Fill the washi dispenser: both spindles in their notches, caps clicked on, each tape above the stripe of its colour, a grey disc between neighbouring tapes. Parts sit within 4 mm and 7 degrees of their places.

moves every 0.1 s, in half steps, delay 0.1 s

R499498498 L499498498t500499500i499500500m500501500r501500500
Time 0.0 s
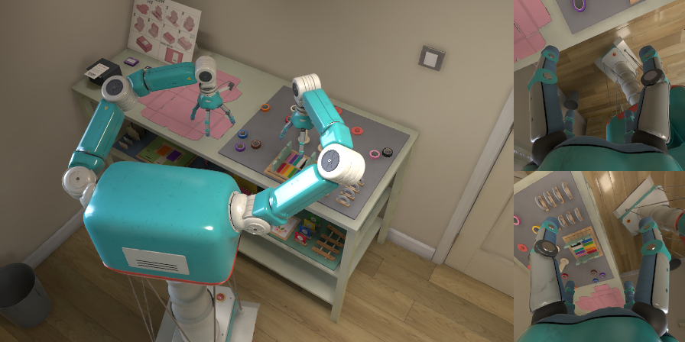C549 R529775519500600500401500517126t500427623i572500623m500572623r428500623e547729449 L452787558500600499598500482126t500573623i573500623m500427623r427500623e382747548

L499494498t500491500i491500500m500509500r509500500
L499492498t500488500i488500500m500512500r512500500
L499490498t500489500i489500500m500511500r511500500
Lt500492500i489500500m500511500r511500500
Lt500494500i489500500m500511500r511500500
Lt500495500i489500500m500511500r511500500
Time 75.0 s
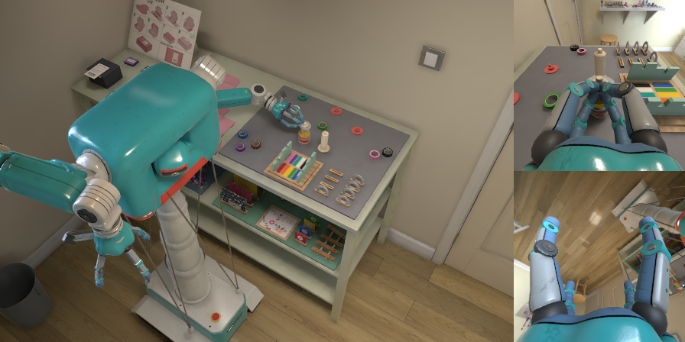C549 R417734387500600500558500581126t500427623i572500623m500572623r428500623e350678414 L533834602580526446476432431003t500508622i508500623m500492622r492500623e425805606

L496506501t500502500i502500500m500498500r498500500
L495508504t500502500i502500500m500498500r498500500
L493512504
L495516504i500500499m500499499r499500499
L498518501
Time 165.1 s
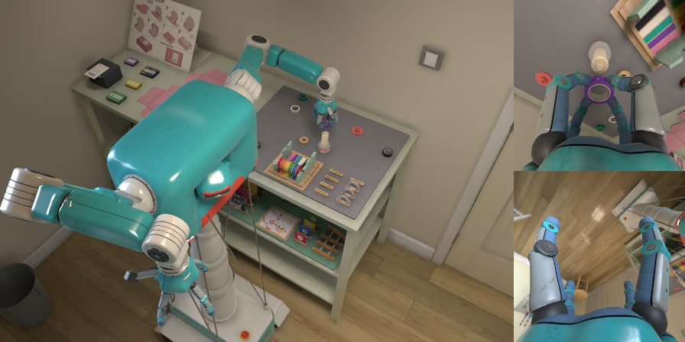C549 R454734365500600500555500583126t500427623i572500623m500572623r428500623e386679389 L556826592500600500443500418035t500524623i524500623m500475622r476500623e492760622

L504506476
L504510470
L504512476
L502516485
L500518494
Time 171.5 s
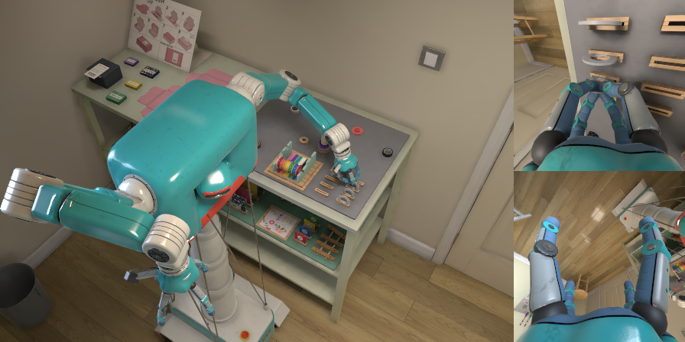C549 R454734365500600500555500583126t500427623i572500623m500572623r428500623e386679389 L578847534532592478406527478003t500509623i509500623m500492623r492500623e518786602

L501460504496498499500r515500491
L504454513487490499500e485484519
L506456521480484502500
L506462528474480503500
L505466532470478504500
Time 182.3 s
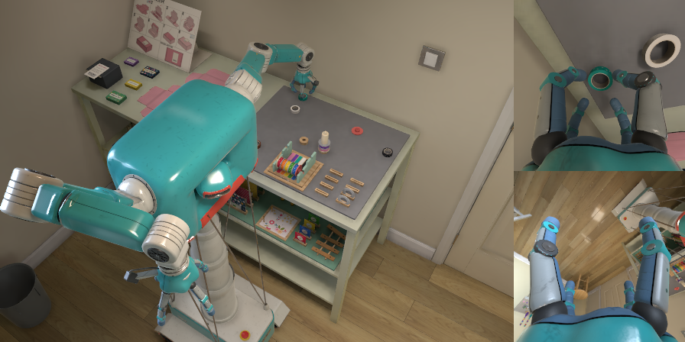C549 R454734365500600500555500583126t500427623i572500623m500572623r428500623e386678389 L541849669502600505482506402053t500533623i533500623m500467623r467500623e493766620

L500506500
L500514500i499500500m500501500
L500524500t500494499i491500498m500508498r508500498
L500530500501500502500t500497500i496500500m500503500r503500500
L502524499t500495500i495500500m500504500r504500500
L500514500t500496501i497500501m500503501r503500501
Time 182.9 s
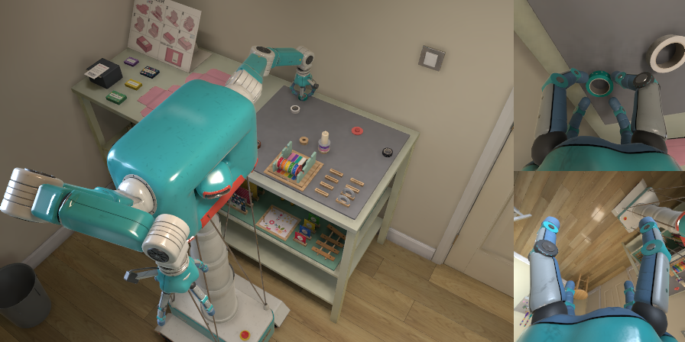C549 R454734365500600500555500583126t500427623i572500623m500572623r428500623e386678389 L541854669502600505482506402045t500530623i528500623m500471622r471500622e496770618

Lt500495500m500504500r504500500
L498500501t500498500i497500500m500502500r502500500
Lt500489496i484500494m500515495r515500495
Lt500483492i475500488m500524489r524500489
Lt500483492i476500488m500524489r524500489
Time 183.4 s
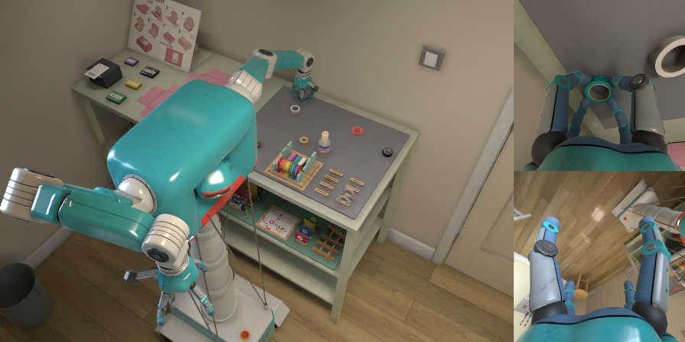C549 R454734365500600500555500583126t500427623i572500623m500572623r428500623e386678389 L541856669502600506482506402037t500525623i524500623m500475623r474500623e498772617

Lt500487494i480500490m500519491r519500491
L500494500t500490496i484500493m500516494r515500494
L500486500t500491496i485500494m500514494r514500494
L503476495500502500500t500491497i486500495r513500495
L509468481499506504500i487500495m500513495
L520468459499510511500e493476510
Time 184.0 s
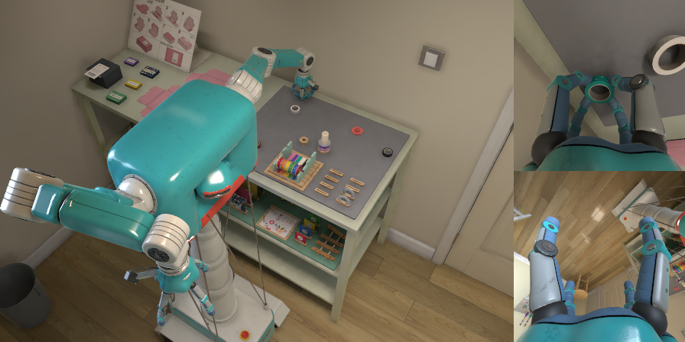C549 R454734365500600500555500583126t500427623i572500623m500572623r428500623e386678389 L541854669502600506481506402035t500524623i523500623m500476623r475500622e496770618

L529478434497514519500t500492497i487500495m500512496r512500496e507482504
L535488416496516524500t500493497i489500495m500511496r511500496
L537488409496518522500i490500496m500510496r510500496
L536484405495518520500t500494498i491500497m500509497r509500497
L533478402495518518500i490500496m500510496
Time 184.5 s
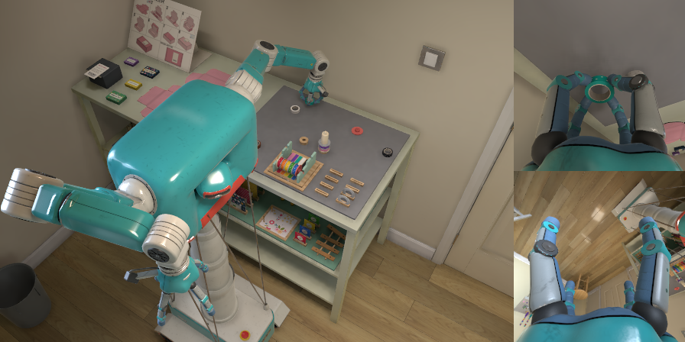C549 R454734365500600500555500583126t500427623i572500623m500572623r428500623e386679389 L549849651486599504468499405035t500524623i524500623m500475623r475500623e498764619

L529472403493516512500t500493497i489500496m500511496r511500496
L523468404493514506500e511486501
L519464403496514501500m500510496r510500496e503482503
L513460407496512495500m500511496r511500496e493478506
L509458406497512488500t500491497i487500495m500513495r513500495e486476508
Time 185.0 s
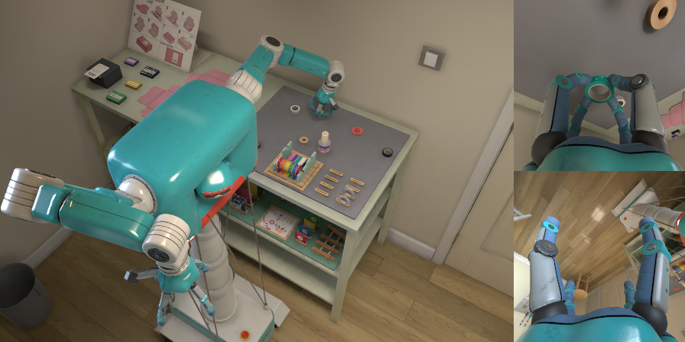C549 R454734365500600500555500583126t500427623i572500623m500572623r428500623e386679389 L556842625477597503454492411035t500524623i524500623m500475623r475500623e503759619

L503456406497512482500i486500494m500514494r514500494e480474510
L499454407498510478500e472480510
L492452413499508475500r513500495e465488510
L489458424501508475500i487500495m500512495e458510507
L489470445501506481500e467528501
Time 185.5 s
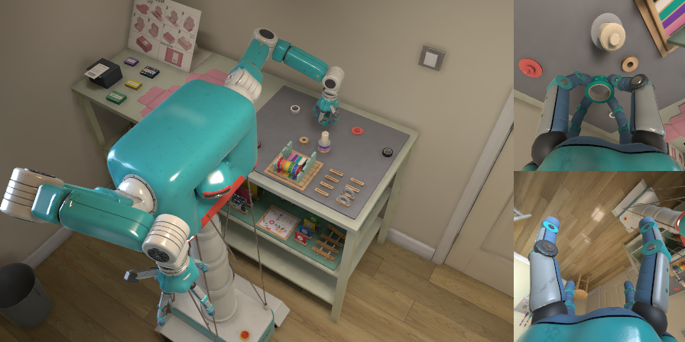C549 R454734365500600500555500583126t500427623i572500623m500572623r428500623e386679389 L558830600494600504445500416035t500524623i524500623m500476622r475500622e497753622

L493480467501504487500t500492497r512500496
Li488501496
Lm500512496
hold
Lm500511496r511501496
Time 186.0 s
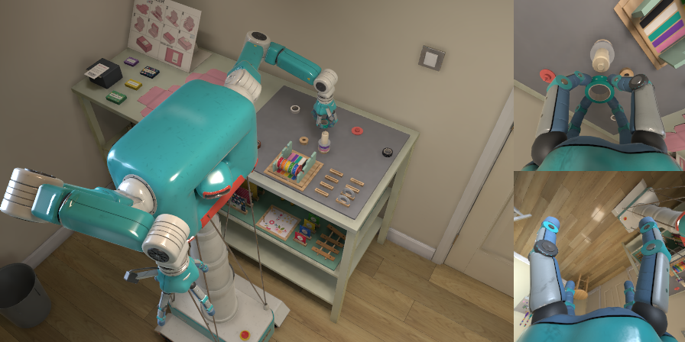C549 R454734365500600500555500583126t500427623i572500623m500572623r428500623e386679389 L556826592505600505443507418035t500524623i524500623m500476622r475500623e492757622

L500498500
Lt500493497i489501496m499510496r510501496
Li490501496r510501496
Li490501496r510501496
Li488501496m499512496r511501496
Lt500491497i486501495m499513495r513501495
Li486501494m499514494r514501494
Li486501494m499514494
L499498498i487501495m499513495r513501495
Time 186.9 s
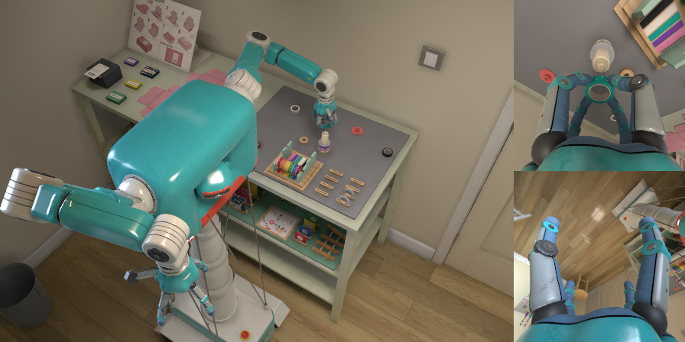C549 R454734365500600500555500583126t500427623i572500623m500572623r428500623e386679389 L557826592505600505443506418035t500524623i524500623m500476622r475500622e492757622

L502500491t500492497i488501495m499512496r512501496
L503504482i488501495m499511496r512501496
L503508472i489501495m499511496r511501496
L505512472t500493497i489501496m499511496r511501496
L502516479i489501496m499511496r511501496
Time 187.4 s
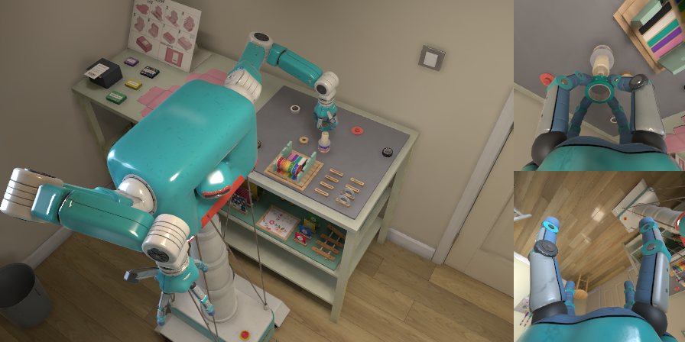C549 R454734365500600500555500583126t500427623i572500623m500572623r428500623e386679389 L557827588505600505443507418035t500524623i524500623m500475622r475500622e494757622

L501518489i489501496m499511496r511501496
L499518496t500491497i487501495m499513495r513501495
L500522500498500501500t500491496i486501494m499514494r514501494
L500532500i486501494m499514494r514501494
L500538500i486501495m499514495r514501495
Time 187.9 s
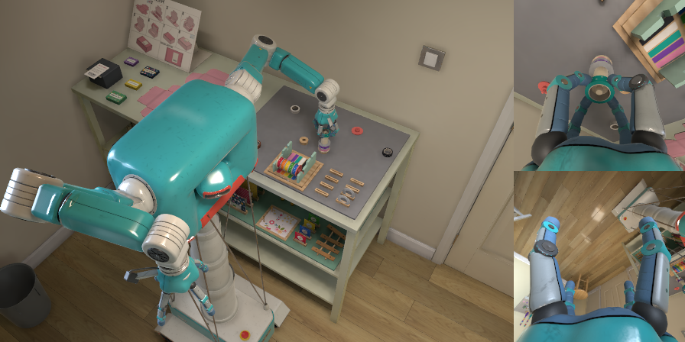C549 R454734365500600500555500583126t500427623i572500623m500572623r428500623e386679389 L557833585504600504443506418035t500524623i524500623m500476622r475500622e497760621

L500540500t500489496i484501494m499515494r515501494
L499536502t500494498i490501497m499510497r510501497
L498524501t500499500i498500500m500502500r502500500
L500512500t500501500i501500500m500499500r499500500
Lt500503500i502500500m500498500r498500500
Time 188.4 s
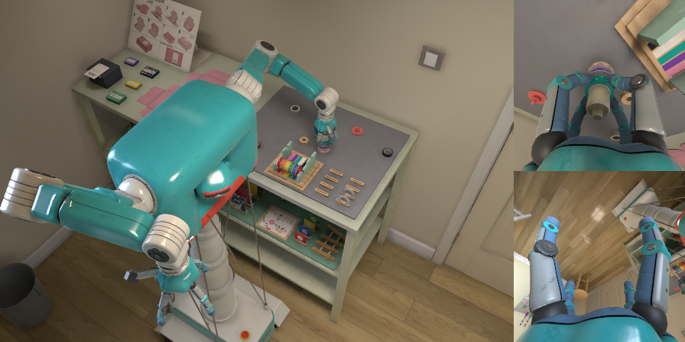C549 R454734365500600500555500583126t500427623i572500623m500572623r428500623e386679389 L557843585504600504443506418036t500525623i524500623m500475623r475500623e498765619

Lt500504499i503500499m500497499r497500499
Lt500503500i503500500m500497500r497500500
Lt500502500i504500500
Lt500502500i504500500m500497500
L498486501t500502500m500498500r498500500
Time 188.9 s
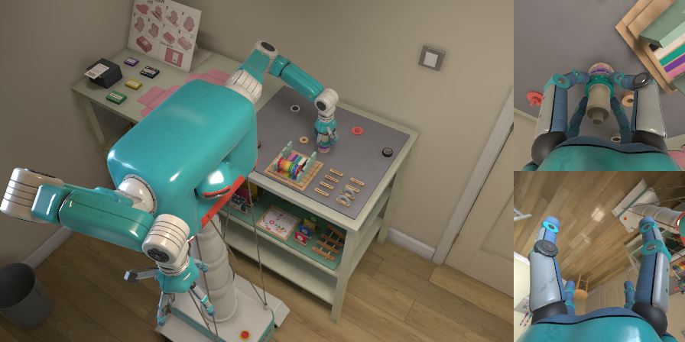C549 R454734365500600500555500583126t500427623i572500623m500572623r428500623e386679389 L558843585504600504443506418044t500529623i528500623m500472623r471500623e498765619

L500472500m500498500
L499450496
L500430492500502500500t500500501i498500500m500501500r501500500
L501434475498510499500t500496500i495500500m500504500r504500500
L502456454494518493500t500496500
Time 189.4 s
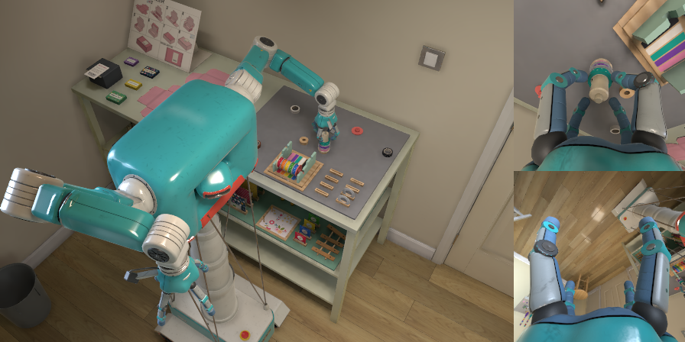C549 R454734365500600500555500583126t500427623i572500623m500572623r428500623e386679389 L558833584505600504442506419048t500531623i530500623m500469623r469500623e497760621

L505484436491526490500t500495500i496500500m500504500r504500500
L511508426490530488500t500499500i497500499m500502500r502500500e522524490
L515524421490532486500t500489496i484500493m500515494r515500494e529536484
L519532418491534484500t500499500i499500500m500501500r501500500e532540481
L521534419493534483500t500491497i488500496m500512496r512500496e535542478
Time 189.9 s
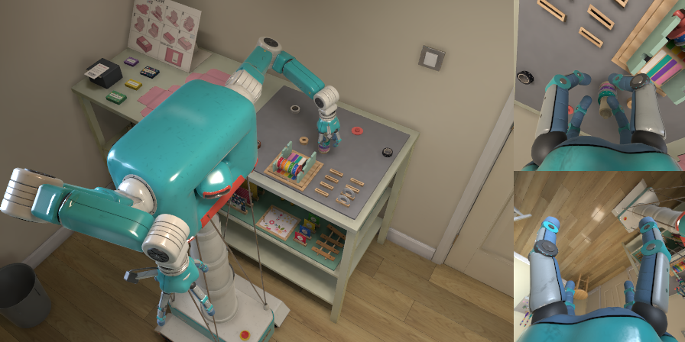C549 R454734365500600500555500583126t500427623i572500623m500572623r428500623e386679389 L560831567514599495425507434035t500524622i522500622m500476622r476500622e502762619

L521534419495532483500t500504502i507500503m500495503r495500503e538548471
L522530417496532485500e538550466
L523526412497532482500m500493503r493500503e539552462
L521518411499532482500e538552458
L517508412500530484500e538548456
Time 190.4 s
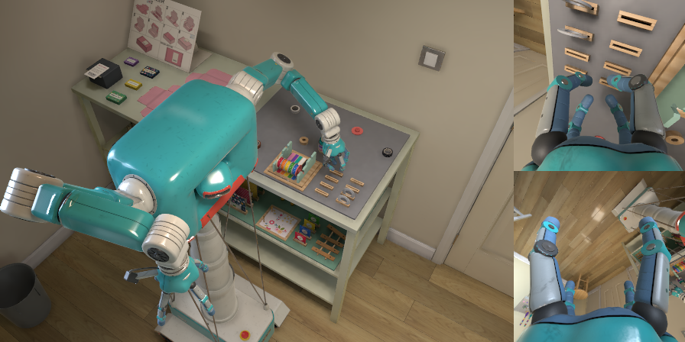C549 R454734365500600500555500583126t500427623i572500623m500572623r428500623e386679389 L567840544526595484410518460034t500524623i523500622m500477623r477500623e513775611

L515500427501524487500e531536462
L509498452500516492500
L505498474500508494500
hold
hold
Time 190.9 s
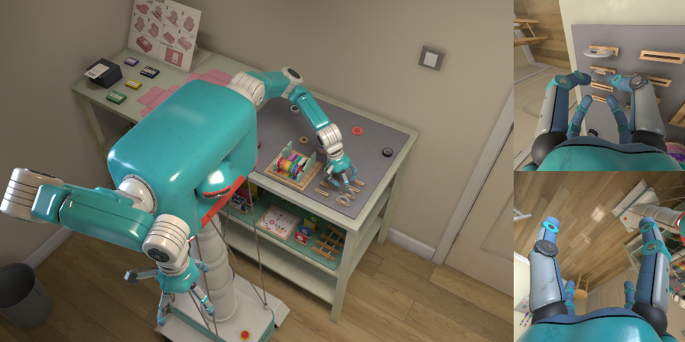C549 R454734365500600500555500583126t500427623i572500623m500572623r428500623e386678389 L571841527533592479407528477036t500525623i525500623m500476623r476500623e520784602

hold
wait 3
L500500500
L500502500t500496500i497500500m500504500r504500500
L501506498498502501500t500497499i497500499m500505498r504500498
L503510497t500494497i491500497m500510496r510500496
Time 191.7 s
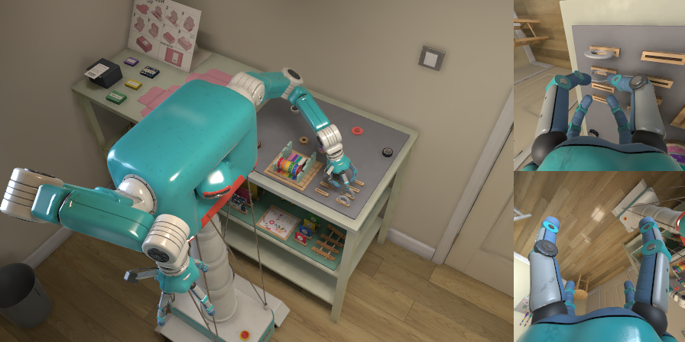C549 R454734365500600500555500583126t500427623i572500623m500572623r428500623e386678389 L571842527533592479407528477036t500525623i524500623m500476623r476500623e520784602

L505512496t500496500i496500500m500504500r504500500
L506512498t500498501i498500501
L504512499t500499502i499500502m500501502r500500502
L503512497t500497501i497500501m500503501r503500501
L503510497t500496500i496500500m500504500r504500500
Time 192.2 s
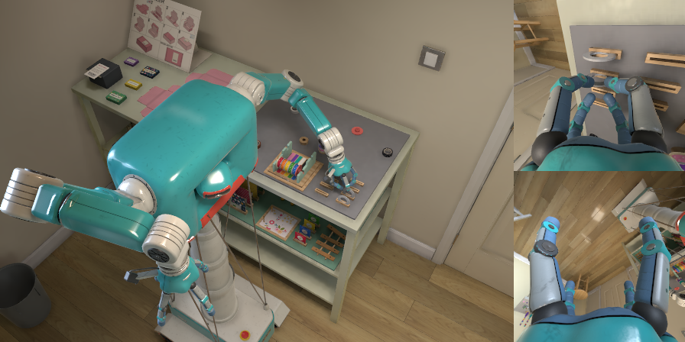C549 R454734365500600500555500583126t500427623i572500623m500572623r428500623e386678389 L572845526532592478406528478023t500519623i519500622m500482623r482500623e520786601

L503508497t500495500i495500500m500505500r505500500
L503506497t500495500i495500500m500505500r505500500
L502504499t500495500i495500500m500505500r505500500
Lt500495500i495500500m500505500r505500500
Lt500495500i495500500m500506500r505500500
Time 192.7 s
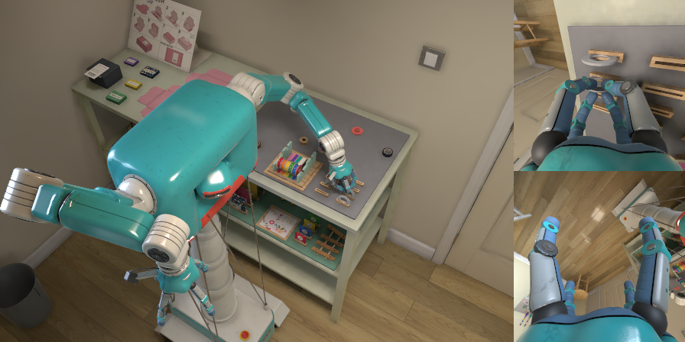C549 R454734365500600500555500583126t500427623i572500623m500572623r428500623e386678389 L573848525532592478406528478010t500512623i513500623m500488623r488500623e520787599

Lt500498500i495500500m500506500r505500500
Li497500499m500502499r502500499
Lt500494497i493500496m500508495r508500496
L500492500t500490494i487500492m500514491r513500492
L500482500499500502500t500487492i483500489m500518488r517500489
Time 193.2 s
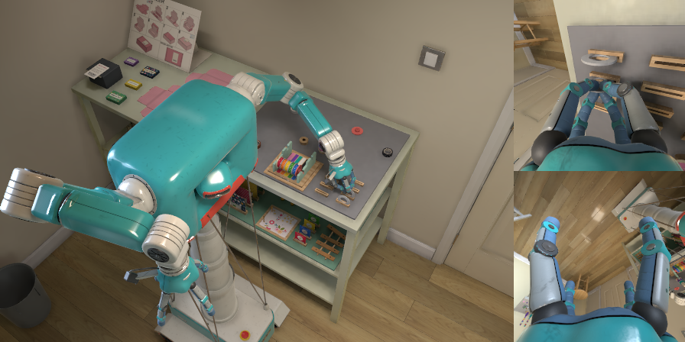C549 R454734365500600500555500583126t500427623i572500623m500572623r428500623e386678389 L573848526532592478406528478005t500509624i510500624m500491624r491500624e520787599

L502466501i484500490m500517489
L504454507496496501500t500489494i485500491m500516490
L509446516488490501500
L513446525480484502500e478472533
L518448534474480503500e467474536
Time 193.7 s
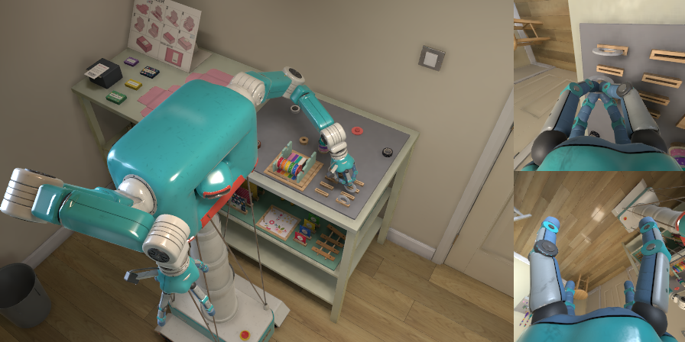C549 R454734364500600500555500583126t500427623i572500623m500572623r428500623e386678389 L574839527532592475407525473002t500508623i508500623m500492623r492500623e521782603

L518452541471478506500e460474536
L514456544471476506500
L510462545471476506500
L505468546471476506500
L503472547471474506500
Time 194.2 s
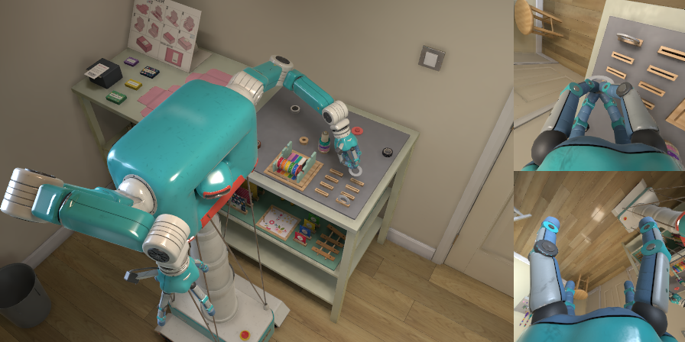C549 R454734365500600500555500583126t500427623i572500623m500572623r428500623e386678389 L578827537535584459414511450002t500508623i508500623m500492623r492500623e510775612

L499476548471474506500
L495482549471474506500
L493486550472474506500
L491488548472474506500
L489490549472474504500
